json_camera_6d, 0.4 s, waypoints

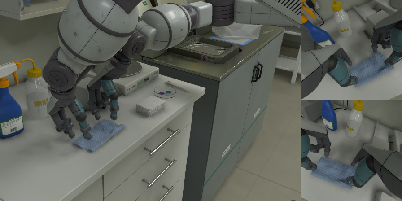R -149 44 1101, 11 99 11, -80 2 59, 31, tips 21 23 153, 22 93 155, 9 54 92. L -216 97 1000, 35 83 43, 80 -2 -60, 30, tips 21 -23 153, 22 -92 154, 9 -55 92. Camera 594, 5 -89 -46
{"right": {"position": [-0.149, 0.044, 1.101], "rotation": [-0.584, 0.155, -0.797, -0.804, 0.022, 0.594], "gripper": 0.031, "thumb": [0.021, 0.023, 0.153], "index": [0.022, 0.093, 0.155], "middle": [0.009, 0.054, 0.092]}, "left": {"position": [-0.216, 0.097, 1.000], "rotation": [0.494, -0.552, 0.672, 0.796, -0.023, -0.604], "gripper": 0.030, "thumb": [0.021, -0.023, 0.153], "index": [0.022, -0.092, 0.154], "middle": [0.009, -0.055, 0.092]}}

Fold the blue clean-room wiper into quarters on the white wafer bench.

{"right": {"position": [-0.146, 0.026, 1.093], "rotation": [-0.576, 0.155, -0.802, -0.814, -0.026, 0.580], "gripper": 0.031, "thumb": [0.021, 0.022, 0.153], "index": [0.021, 0.094, 0.155], "middle": [0.009, 0.054, 0.093]}, "left": {"position": [-0.215, 0.079, 0.992], "rotation": [0.606, -0.512, 0.609, 0.733, 0.061, -0.677], "gripper": 0.031, "thumb": [0.021, -0.023, 0.154], "index": [0.022, -0.093, 0.154], "middle": [0.009, -0.055, 0.093]}}
